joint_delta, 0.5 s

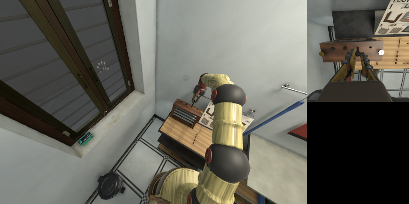R joints 3 36 23 62 -1 54 17, 777 -40 395, 6 -1 -100, -34 -94 -1, 15. Torso joints 500. Base. Camera 58 208 1157, 62 14 -77, 22 -97 0

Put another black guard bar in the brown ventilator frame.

R501519510497505477502491 B500500500
